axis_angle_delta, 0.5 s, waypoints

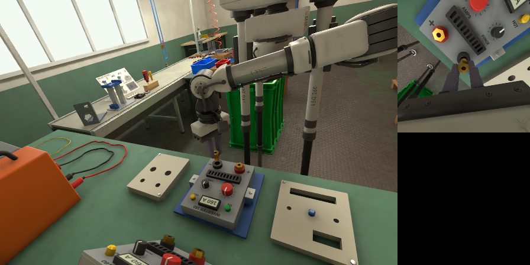R 608 -92 100, 0 0 -100, 90 -43 0, 21. Camera 1027 161 468, -70 -51 -50, -49 85 -17

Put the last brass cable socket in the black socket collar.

position: 0.0 -0.1 -0.9; rotation: 0.08 0.02 1.00 0.4; gripper: 0.0
